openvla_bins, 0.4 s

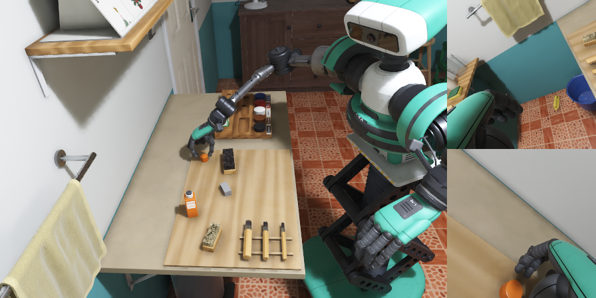R -79 17 1397, 8 81 58, -99 1 12, 38, tips 15 22 124, 23 75 125, 6 75 125, -10 40 66, -21 39 59. L 318 194 712, 8 81 58, 97 -20 15, 85, tips 15 3 125, 21 -97 125, 4 -97 125, -12 -97 122, -28 -98 106. Base. Camera 857, -8 -81 -58

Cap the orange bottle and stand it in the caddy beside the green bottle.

129 134 133 128 128 128 108 128 127 128 129 127 128 128 127 128 128 128 129 128 128 129 128 128 128 128 128 128 226 128 128 128 128 128 128 128 128 128 128 128 128 128 128 128 128 128 128
